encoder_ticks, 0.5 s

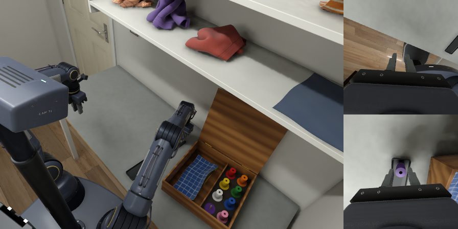R joints -14 65 -15 50 -7 70 17, 645 -136 850, -1 0 -100, -13 -99 1, 39. L joints -10 -1 -15 104 -21 76 0, 361 318 1042, 0 0 -100, 0 -100 0, 23. Torso joints 473. Base. Camera -142 -393 1835, 65 28 -70, 48 -87 10
1890,2783,1873,2612,1973,2840,2242,39,1933,2040,1878,3229,1812,2912,2049,23,473,0,0,2048

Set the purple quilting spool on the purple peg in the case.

1895,2795,1873,2616,1973,2822,2242,39,1933,2040,1878,3229,1811,2912,2049,23,473,0,0,2048
